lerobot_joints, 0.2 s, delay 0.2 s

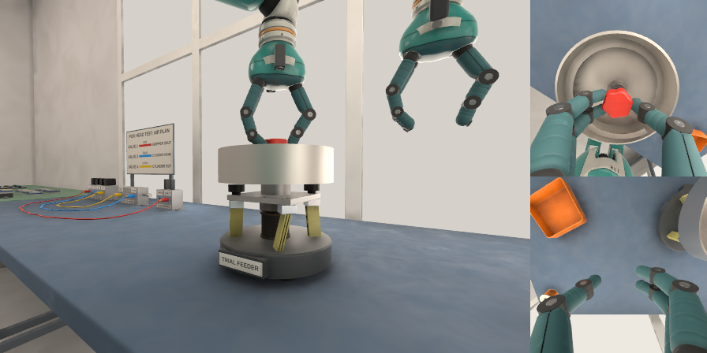R joints 134 64 -85 80 112 -101 -19, 552 -198 222, 0 0 -100, 41 91 0, 48, tips 0 -33 145, 12 32 146, -12 32 146. L joints 139 39 -93 66 -62 93 -27, 568 30 192, 0 0 -100, 17 -99 0, 30, tips 0 24 145, 12 -24 146, -12 -23 146. Torso joints 397. Base. Camera 187 9 144, 99 10 -2, 10 -99 0
{"right_j1.pos": 133.9, "right_j2.pos": 64.4, "right_j3.pos": -84.6, "right_j4.pos": 80.5, "right_j5.pos": 112.5, "right_j6.pos": -100.6, "right_j7.pos": -19.1, "right_grip.pos": 38, "right_thumb_x.pos": 0.0, "right_thumb_y.pos": -33.2, "right_thumb_z.pos": 145.3, "right_index_x.pos": 11.5, "right_index_y.pos": 31.7, "right_index_z.pos": 146.3, "right_middle_x.pos": -11.5, "right_middle_y.pos": 31.7, "right_middle_z.pos": 146.3, "left_j1.pos": 139.1, "left_j2.pos": 39.3, "left_j3.pos": -93.5, "left_j4.pos": 65.5, "left_j5.pos": -61.5, "left_j6.pos": 92.6, "left_j7.pos": -26.5, "left_grip.pos": 24, "left_thumb_x.pos": 0.0, "left_thumb_y.pos": 23.6, "left_thumb_z.pos": 144.6, "left_index_x.pos": 11.5, "left_index_y.pos": -23.6, "left_index_z.pos": 146.1, "left_middle_x.pos": -11.5, "left_middle_y.pos": -23.4, "left_middle_z.pos": 145.9, "t1.pos": 396.5, "forward.pos": 0.0, "left.pos": 0.0, "turn_left.pos": 0.0}

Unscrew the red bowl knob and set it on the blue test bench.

{"right_j1.pos": 133.9, "right_j2.pos": 64.4, "right_j3.pos": -84.6, "right_j4.pos": 80.6, "right_j5.pos": 112.5, "right_j6.pos": -100.6, "right_j7.pos": -19.1, "right_grip.pos": 38, "right_thumb_x.pos": 0.0, "right_thumb_y.pos": -32.6, "right_thumb_z.pos": 145.4, "right_index_x.pos": 11.5, "right_index_y.pos": 32.0, "right_index_z.pos": 146.4, "right_middle_x.pos": -11.5, "right_middle_y.pos": 32.0, "right_middle_z.pos": 146.4, "left_j1.pos": 143.1, "left_j2.pos": 38.9, "left_j3.pos": -101.5, "left_j4.pos": 65.3, "left_j5.pos": -55.3, "left_j6.pos": 88.9, "left_j7.pos": 26.2, "left_grip.pos": 12, "left_thumb_x.pos": 0.0, "left_thumb_y.pos": -10.9, "left_thumb_z.pos": 127.1, "left_index_x.pos": 11.5, "left_index_y.pos": 4.9, "left_index_z.pos": 134.6, "left_middle_x.pos": -11.5, "left_middle_y.pos": 4.6, "left_middle_z.pos": 134.4, "t1.pos": 396.7, "forward.pos": 0.0, "left.pos": 0.0, "turn_left.pos": 0.0}
